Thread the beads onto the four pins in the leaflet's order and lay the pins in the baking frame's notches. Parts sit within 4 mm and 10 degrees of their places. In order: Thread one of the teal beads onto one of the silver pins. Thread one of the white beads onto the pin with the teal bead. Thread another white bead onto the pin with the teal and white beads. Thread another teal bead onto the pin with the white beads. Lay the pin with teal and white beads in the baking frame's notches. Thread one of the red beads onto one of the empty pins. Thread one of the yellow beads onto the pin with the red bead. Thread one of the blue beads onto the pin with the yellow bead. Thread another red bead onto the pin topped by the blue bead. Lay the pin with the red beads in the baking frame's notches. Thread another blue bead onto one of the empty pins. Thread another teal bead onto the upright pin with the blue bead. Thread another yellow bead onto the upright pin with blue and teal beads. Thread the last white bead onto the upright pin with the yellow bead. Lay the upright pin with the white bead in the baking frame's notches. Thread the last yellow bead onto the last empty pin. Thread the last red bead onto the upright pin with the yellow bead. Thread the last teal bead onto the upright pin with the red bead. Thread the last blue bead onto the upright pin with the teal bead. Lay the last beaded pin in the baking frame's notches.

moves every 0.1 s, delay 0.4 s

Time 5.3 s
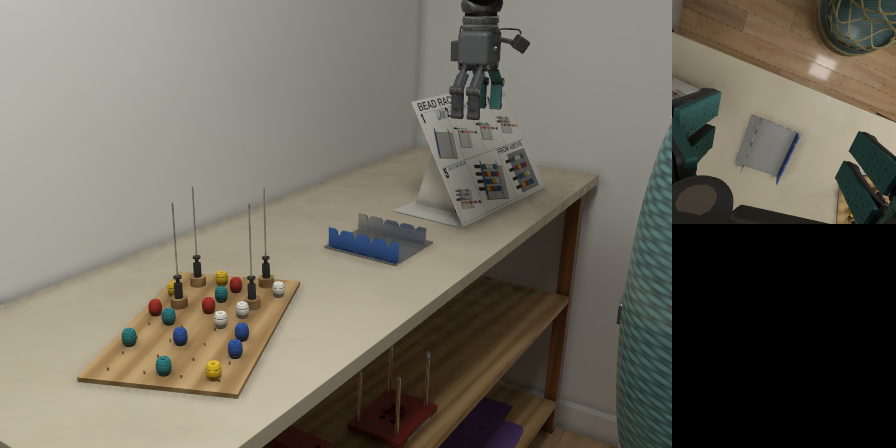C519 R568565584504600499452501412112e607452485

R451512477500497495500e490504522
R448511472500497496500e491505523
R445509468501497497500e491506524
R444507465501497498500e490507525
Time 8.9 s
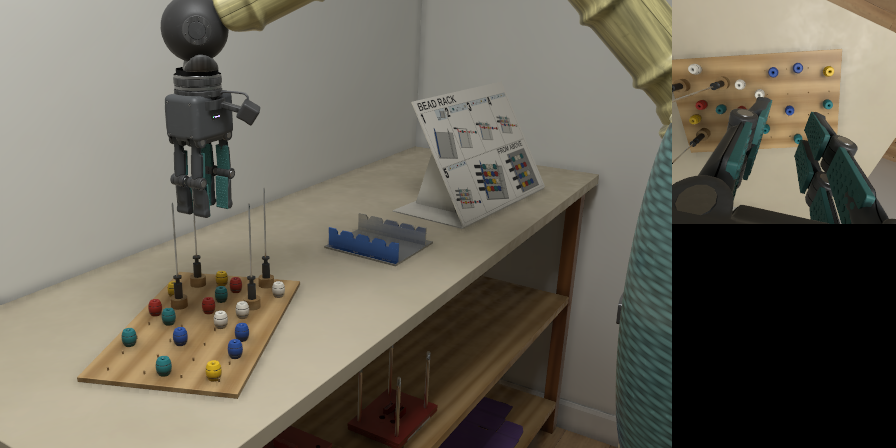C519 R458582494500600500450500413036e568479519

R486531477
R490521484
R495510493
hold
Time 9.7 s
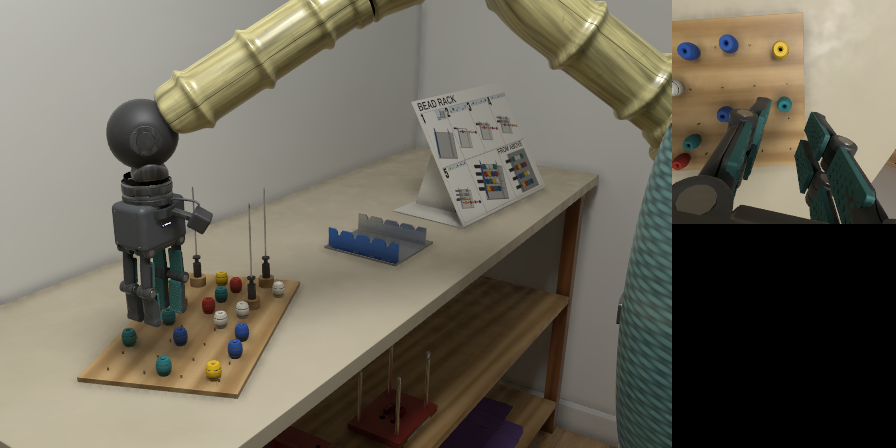C519 R446610474500600500451500413036e548497505

R501537500e488520510
R501541500e487519503
R501534499
R500522500
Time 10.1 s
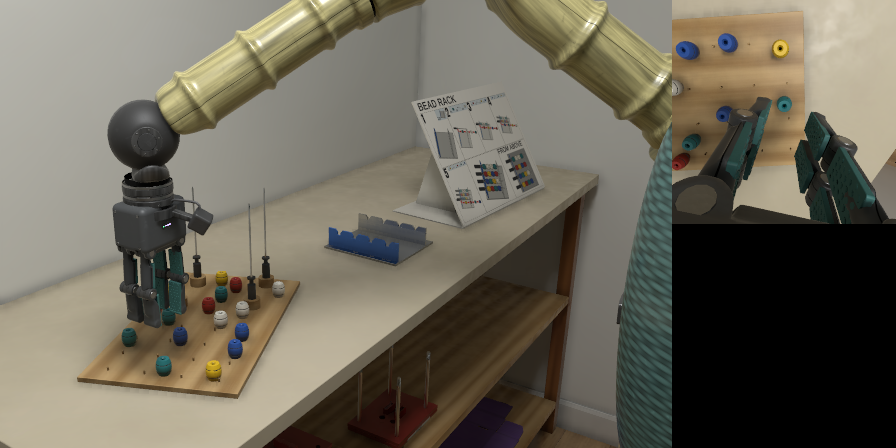C519 R446611473500600500451500413036e548498506

R500511500
hold
R500500500
R501500500500500500464
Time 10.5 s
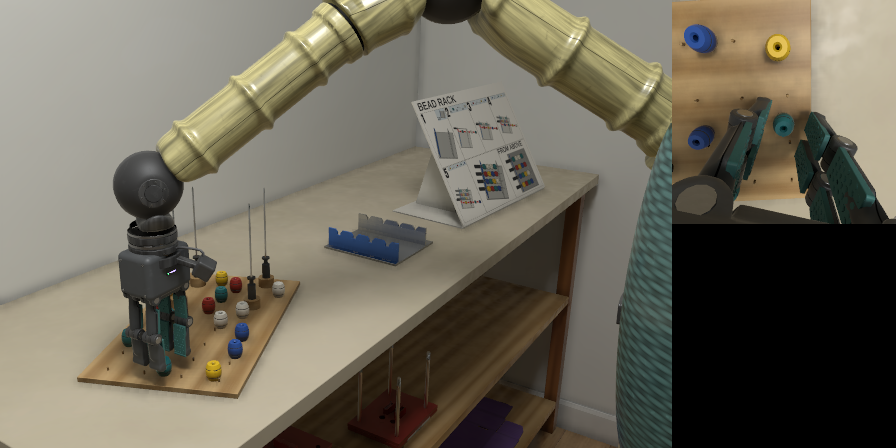C519 R446628473500600500451500413036e543506509

hold
R500500500
hold
hold
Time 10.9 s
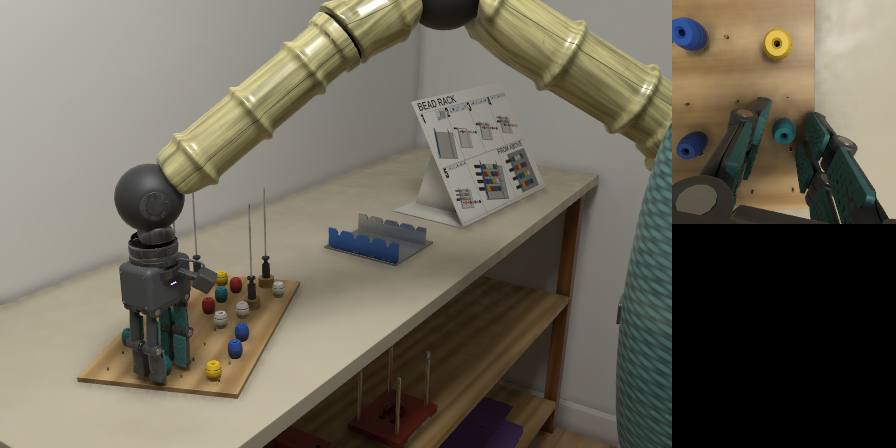C519 R446630473500600500451500413036e542508508

hold
R500488500
R500474500
R501458500
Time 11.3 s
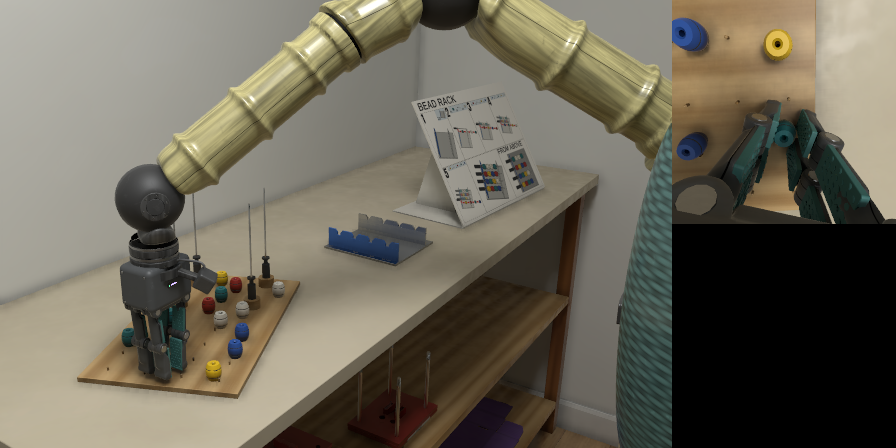C519 R446631473500600500451500413018e542508508

R501448500e515478502
R500444501e516478504
R501445503e516479504
R505448512e518478508
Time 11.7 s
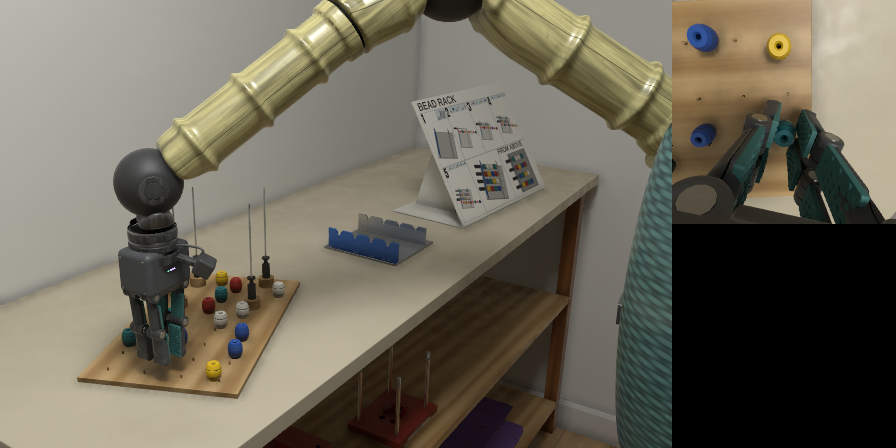C519 R446623473500600500451500413018e544505508

R509455523e520479515
R513467536e521481524
R517479547e522484530
R519488551e522487533
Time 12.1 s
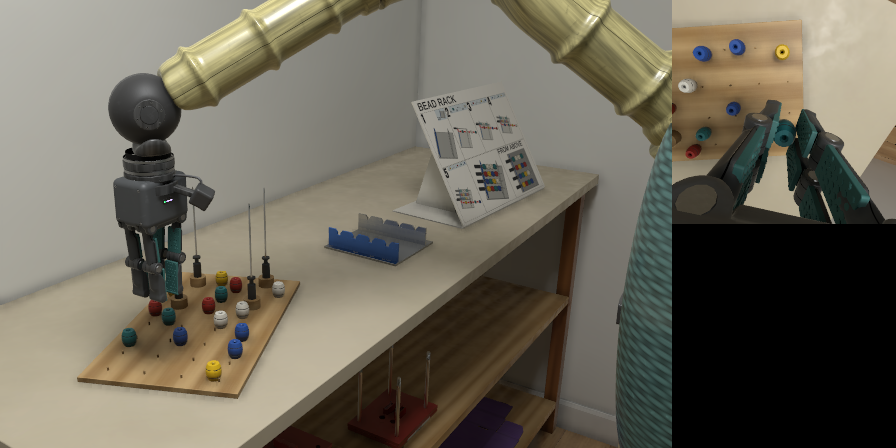C519 R447599475499600500450500413018e551495510

R519491552e522489533
R519492552e522491532
R519492552e522493531
R519492553e523493530
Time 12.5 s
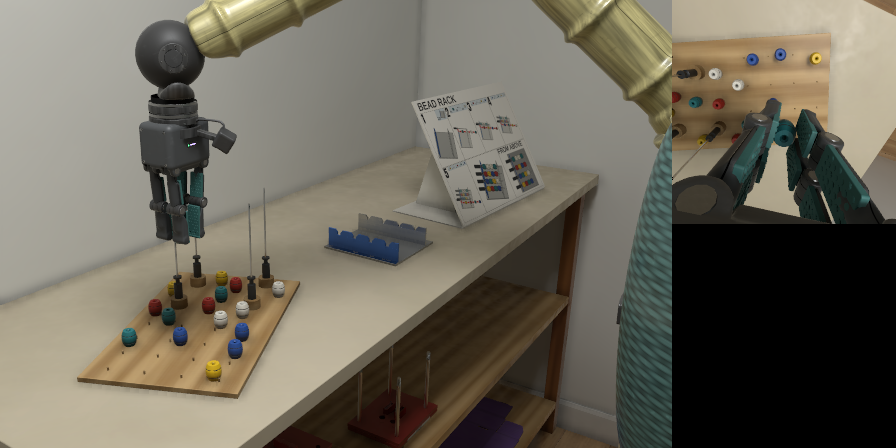C519 R453587491499600500450499413018e561486519

R519492552e523494529
R519492551e522496529
R519492552e523497528
R518492551e523498527
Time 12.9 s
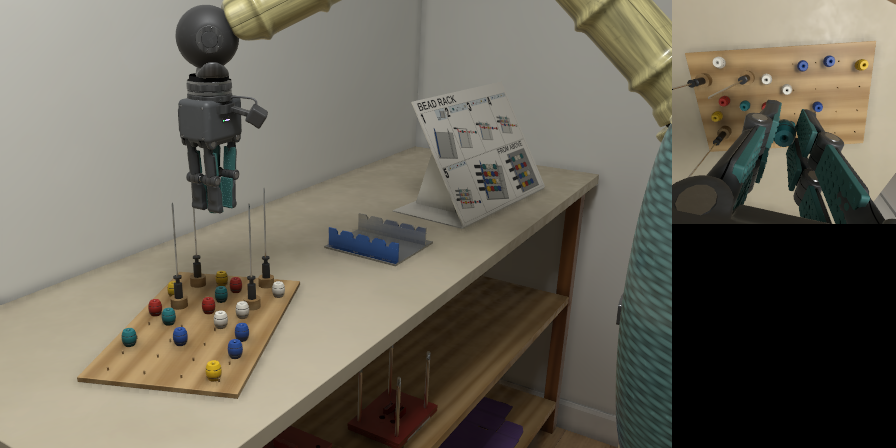C519 R461583514500600500450499413018e571482534

R517492549e521500525
R514494538e517500519
R510496525e511500512
R505498512
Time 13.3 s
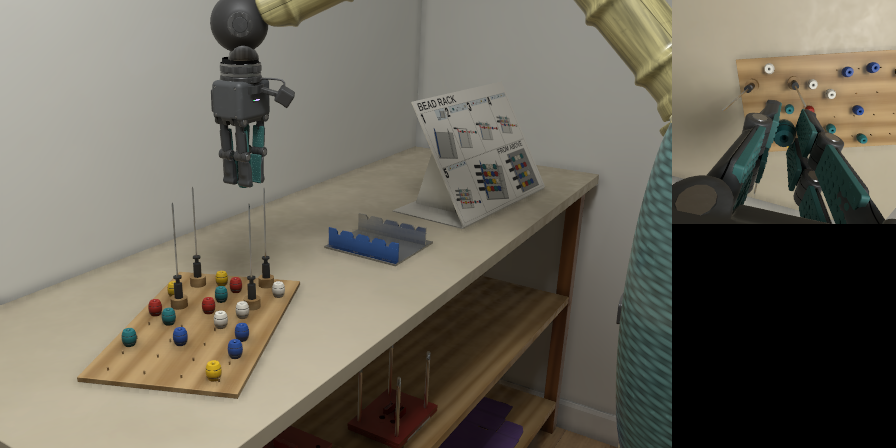C519 R469580537500600499450499413018e581480547

hold
hold
hold
R499508496
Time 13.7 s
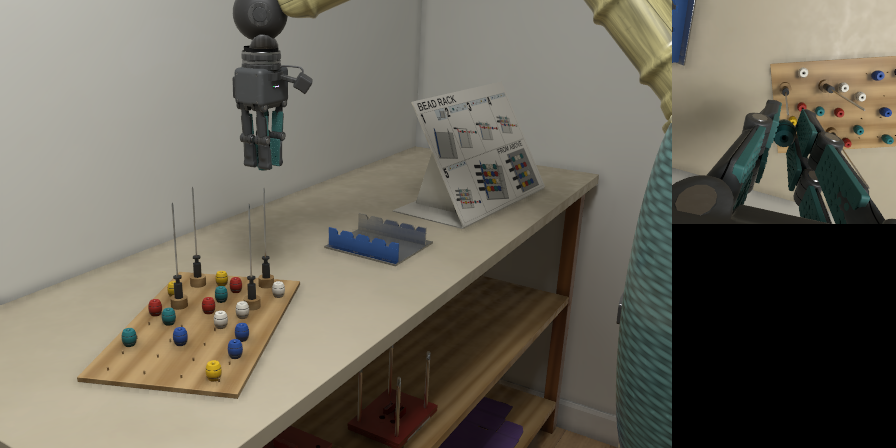C519 R475578552500600499450499413018e588480556

R499515493
R499518494
R500516496
R500515499
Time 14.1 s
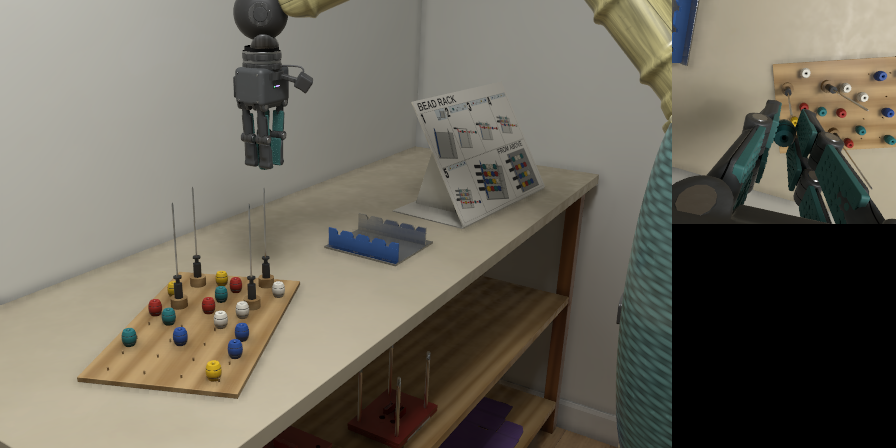C519 R475578552500600500450500413018e589480556

R500517500
R500526500e493509505
R500536499e489513506
R500540500e487514505
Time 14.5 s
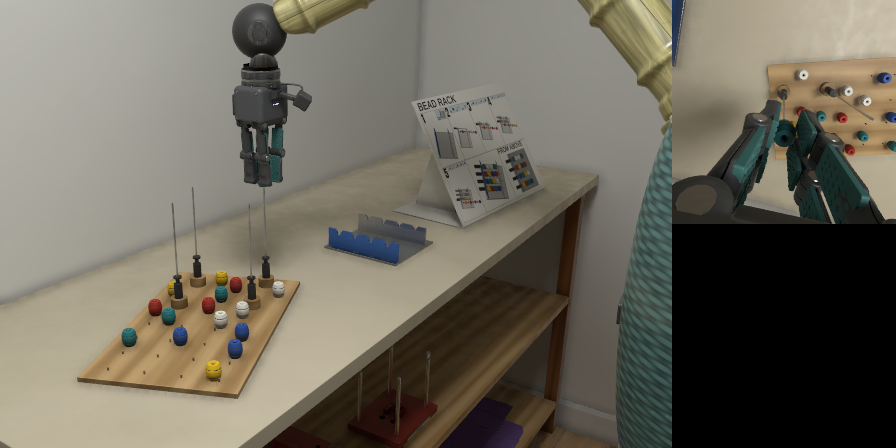C519 R475586550500600500450500413018e586481556

R500538500e487513503
R500530499e490510502
R500520499500500501518e493507501
R500510500e497504501
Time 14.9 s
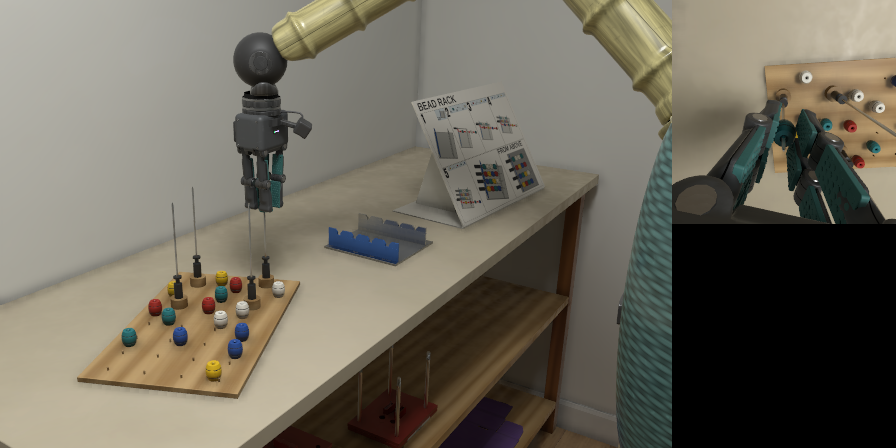C519 R475598550500600500450500413018e583485557

Re499501501
hold
hold
hold
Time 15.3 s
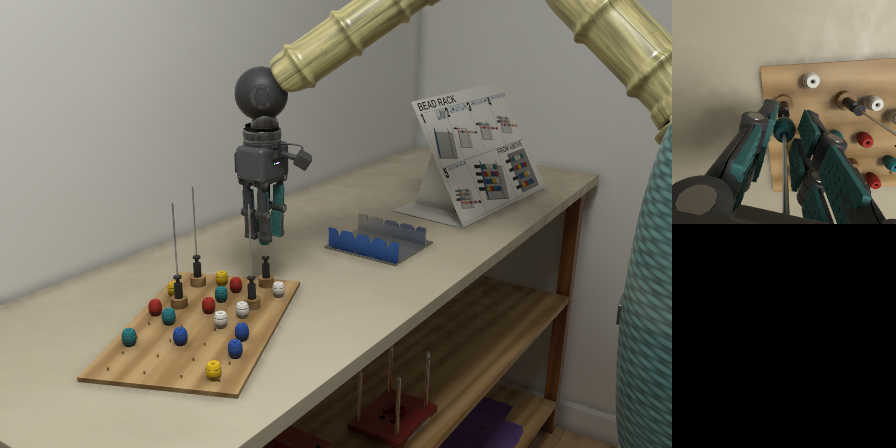C519 R475610550500600500450500413032e578489558

hold
R500490499
R500478499
R501464499
R501456499e515486497
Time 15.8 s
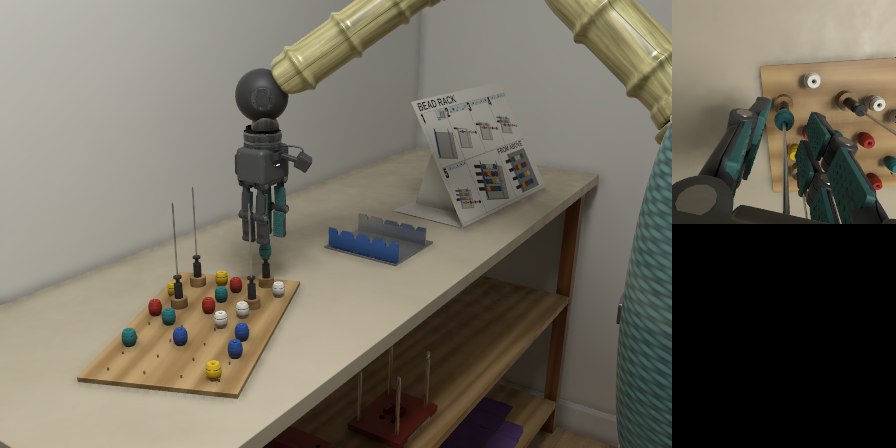C519 R475610550500600500450500413036e578490558

R502452497e517485496
R504454494e516484494
R508464487e515484492
R512477480e513485491
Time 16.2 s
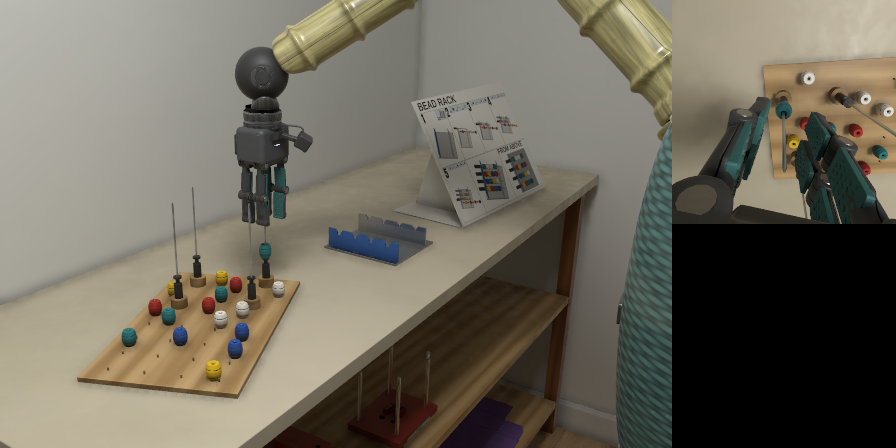C519 R475599550499600500450500413036e581486557

R514498478e507490492
R512515481e501495494
R508533487500500499500e492504498
R504544492e486510501
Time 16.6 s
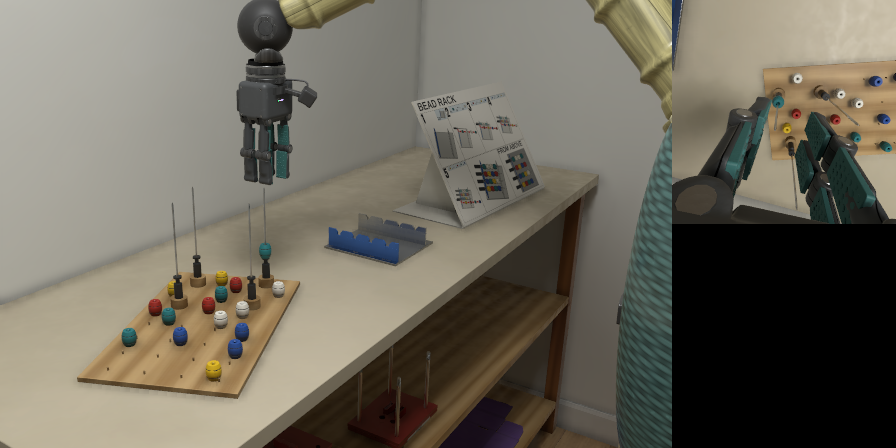C519 R477582546499600500450499413036e588479555

R502548497e483514503
R501545499e483514503
R500535500e486512503
R500523500e491508502
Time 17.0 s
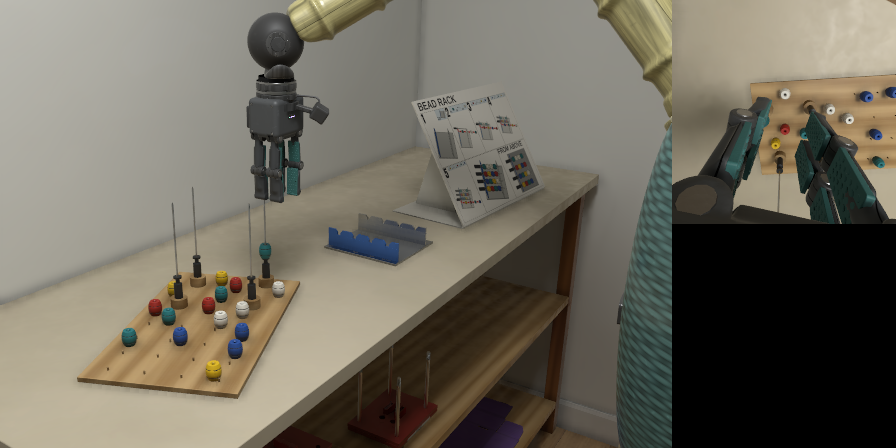C519 R482590539500600500450500413036e589477552

R501511499
hold
hold
hold
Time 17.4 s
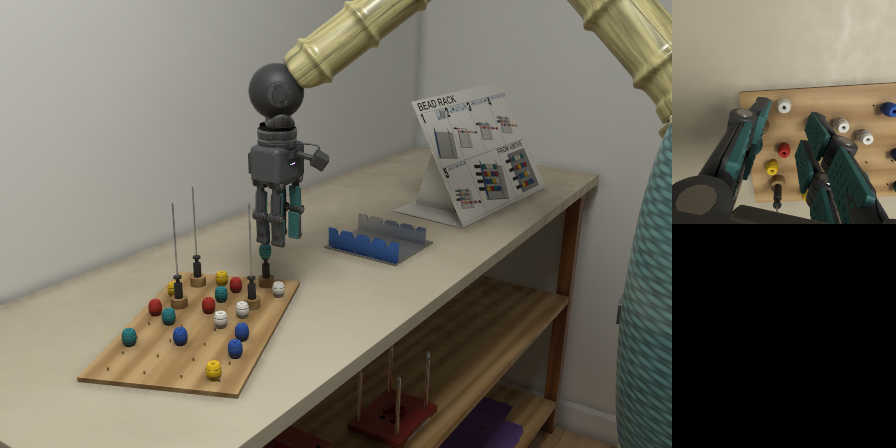C519 R482608538500600500450500413036e582483553

R499511500
R499524500
R500537500
R500543500e481518502
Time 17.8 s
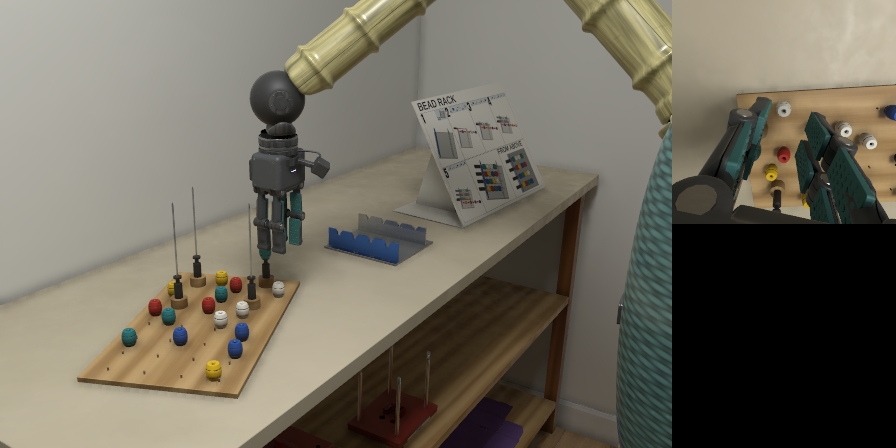C519 R482609538500600500450500413036e581484553

R500535500e485516503
R500523500e490511501
R500511499e495505500
R500504499
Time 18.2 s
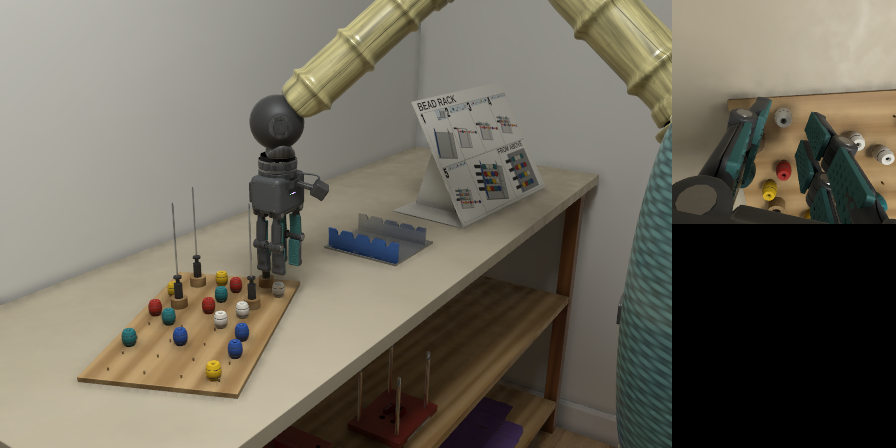C519 R482621538500600500450500413036e576487553

hold
R500500500500500500464
hold
hold
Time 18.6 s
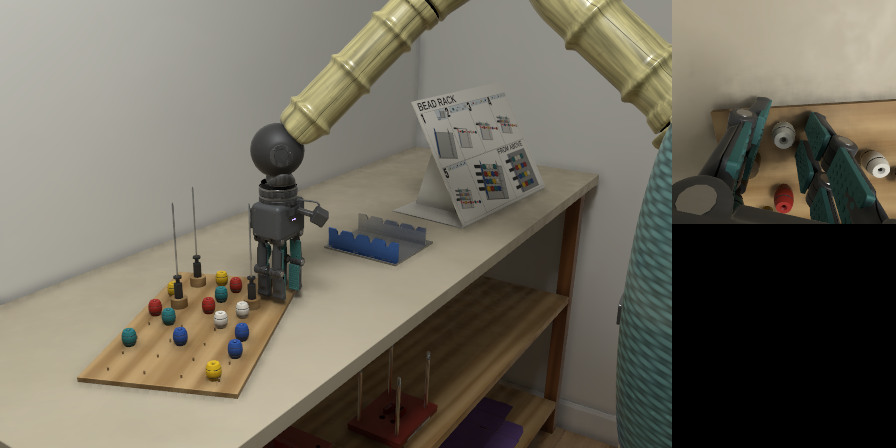C519 R482630538500600500450500413036e571493554

hold
hold
hold
R501490500
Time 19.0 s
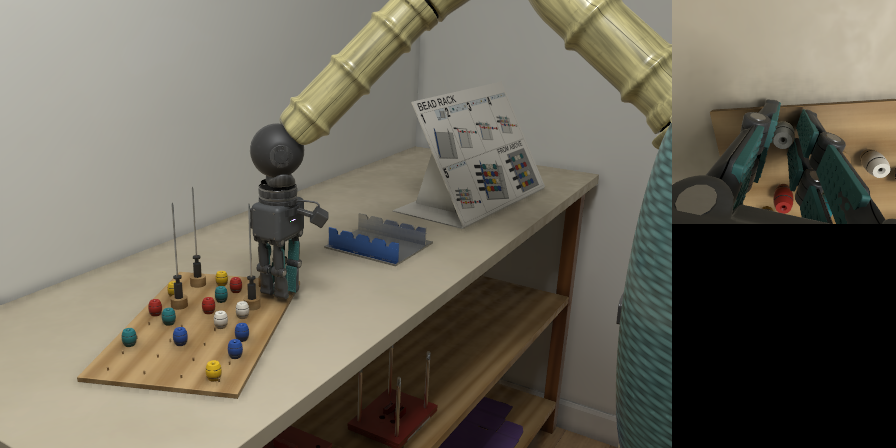C519 R482630538500600500450500413020e571493554

R501477500
R501463499
R501455499e520482500
R499450500e522481500
R500450500e522482499
R500449499e521483498
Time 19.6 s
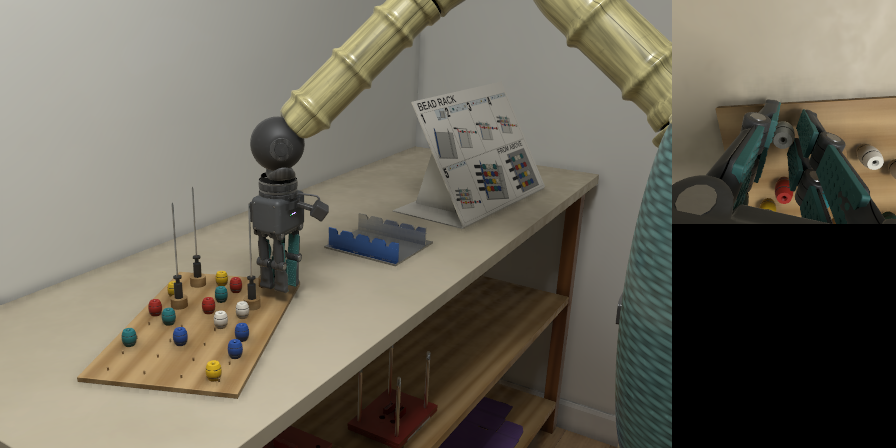C519 R482626538500600500451500413020e573490554

R500450500500501500500e519484496
R498455504500506500500e515486494
R496465508500513499500e509489492
R493475514500523499500e502491487
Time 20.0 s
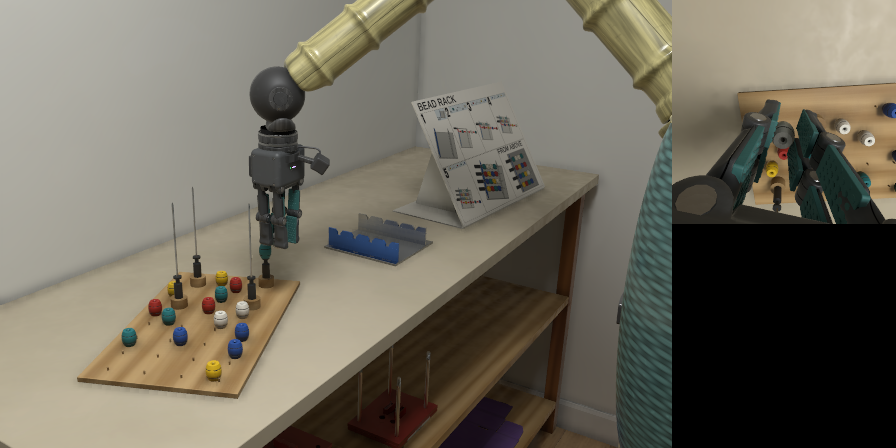C519 R482605538500600500450500413020e583482553

R491483518500531500500e498493484
R490486520500534500500e495495484
R491488520500532500500e493496484
R492491516501525500500e494497487
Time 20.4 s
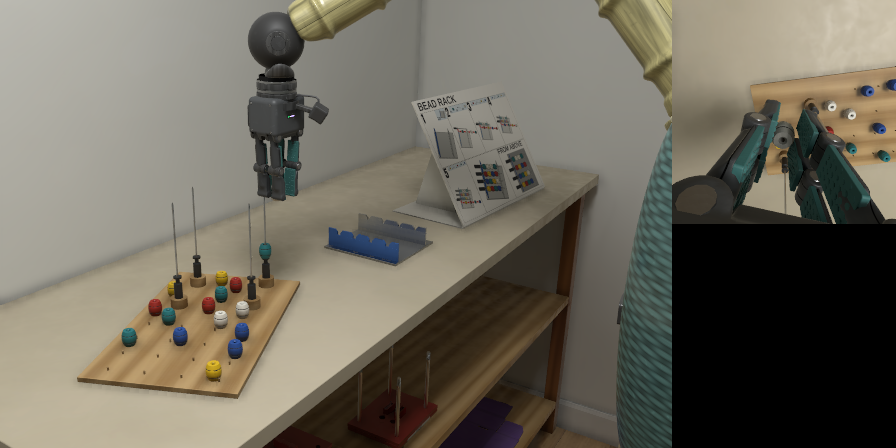C519 R481586540500600500442500418020e589476551

R495494510501517500500
R498497505500509500500
hold
R500500500
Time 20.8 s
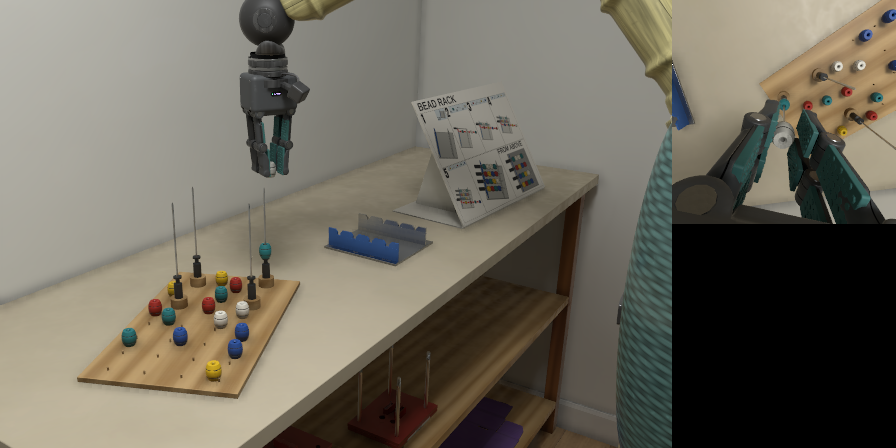C519 R477579548500600499411500454020e588473544

hold
hold
hold
R498509496
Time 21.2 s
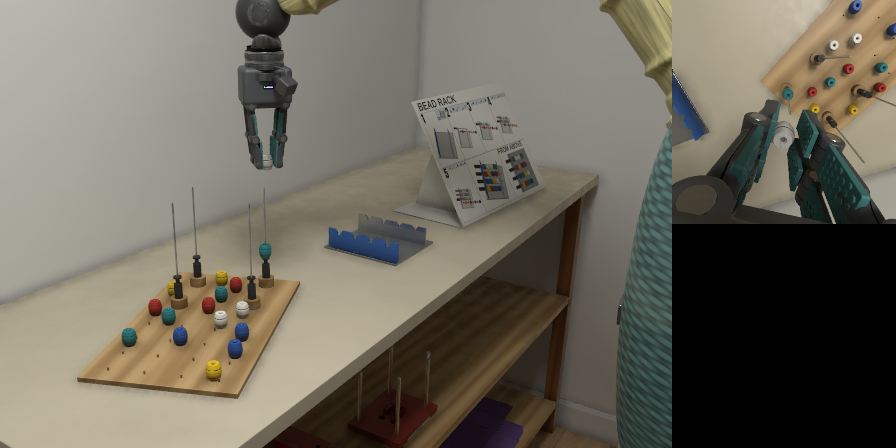C519 R476577551500600500405500469020e587473542

R496518493
R497521494
R499519498
R500523500
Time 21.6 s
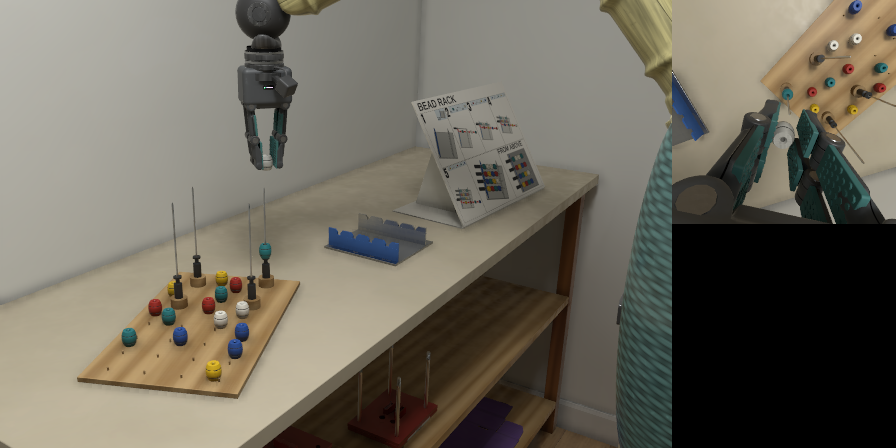C519 R476578551500600500405500469020e587473542

R500532500e489510504
R500542499e485514505
R500546500e483516505
R500538501e486513504
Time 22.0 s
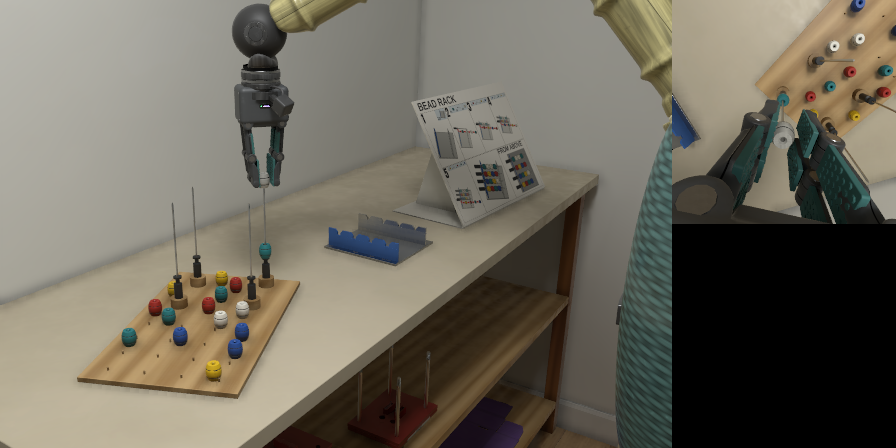C519 R475586549500600500405500469020e583475541

R500527500501500500516e490510503
R500513499e495505501
R500504499500500501500e499501500
hold
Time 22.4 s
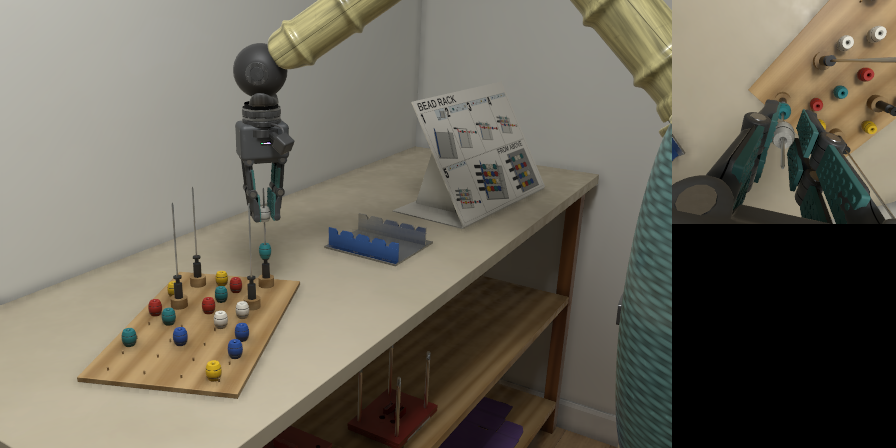C519 R475602549500600500405500469020e577481543

hold
hold
hold
hold
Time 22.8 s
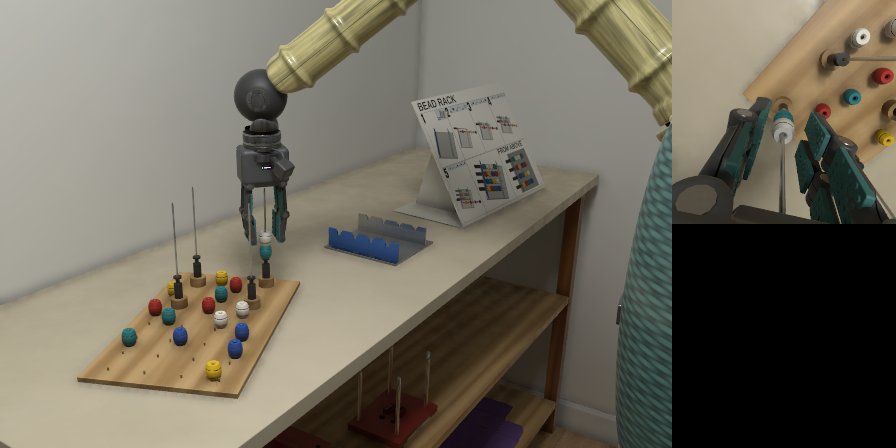C519 R475610549500600500405500469036e574484544

hold
hold
R500488499
R500474499
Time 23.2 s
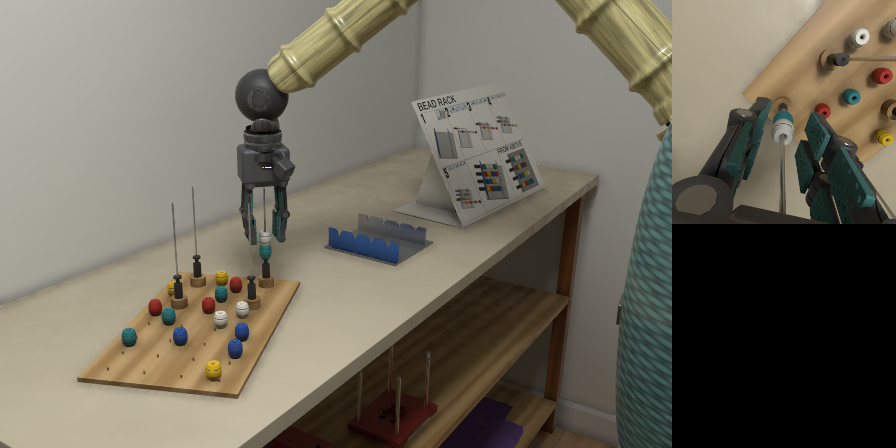C519 R475610549500600500405500469036e574483544

R501459500
R501451499e518484496
R499450497500501499500e517485495
R498457493500504499500e511487490
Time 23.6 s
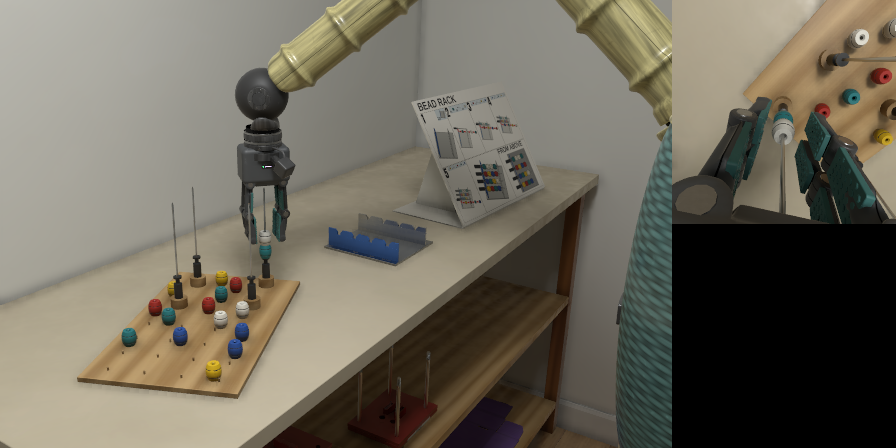C519 R475608549500600500405500469036e575483544

R493472482500510500500e501490481
R489487470500515500500
R486499461500520499500
R484504456500523499500
